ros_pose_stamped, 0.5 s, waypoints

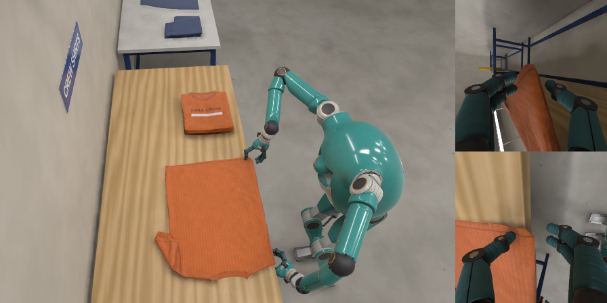R 422 -269 804, 35 -1 -94, -94 -1 -35, 50, tips 0 -34 145, 12 33 147, -12 33 147. L 436 241 674, 45 -84 -31, 88 47 1, 45, tips 0 32 146, 12 -31 147, -12 -31 147. Base. Camera 821 1155 2375, -13 -68 -72, -99 15 3
right_pose: {position: {x: 0.4225, y: -0.2691, z: 0.8039}, orientation: {x: -0.696, y: 0.695, z: -0.133, w: 0.122}}
right_gripper: {position: 0.0495}
right_thumb: {thumb_x: 0.0000, thumb_y: -0.0340, thumb_z: 0.1451}
right_index: {index_x: 0.0115, index_y: 0.0326, index_z: 0.1465}
right_middle: {middle_x: -0.0115, middle_y: 0.0326, middle_z: 0.1468}
left_pose: {position: {x: 0.4357, y: 0.2406, z: 0.6743}, orientation: {x: 0.420, y: 0.691, z: -0.298, w: 0.507}}
left_gripper: {position: 0.0454}
left_thumb: {thumb_x: 0.0000, thumb_y: 0.0316, thumb_z: 0.1457}
left_index: {index_x: 0.0115, index_y: -0.0309, index_z: 0.1468}
left_middle: {middle_x: -0.0115, middle_y: -0.0308, middle_z: 0.1468}
base: {forward: 0.0000, left: 0.0000, turn_left: 0.000}

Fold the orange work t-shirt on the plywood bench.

right_pose: {position: {x: 0.4225, y: -0.2692, z: 0.8022}, orientation: {x: -0.697, y: 0.695, z: -0.130, w: 0.119}}
right_gripper: {position: 0.0493}
right_thumb: {thumb_x: 0.0000, thumb_y: -0.0340, thumb_z: 0.1453}
right_index: {index_x: 0.0115, index_y: 0.0317, index_z: 0.1465}
right_middle: {middle_x: -0.0115, middle_y: 0.0311, middle_z: 0.1468}
left_pose: {position: {x: 0.4452, y: 0.2315, z: 0.6702}, orientation: {x: 0.420, y: 0.692, z: -0.298, w: 0.507}}
left_gripper: {position: 0.0441}
left_thumb: {thumb_x: 0.0000, thumb_y: 0.0301, thumb_z: 0.1457}
left_index: {index_x: 0.0115, index_y: -0.0293, index_z: 0.1468}
left_middle: {middle_x: -0.0115, middle_y: -0.0300, middle_z: 0.1463}
base: {forward: 0.0001, left: 0.0001, turn_left: 0.000}
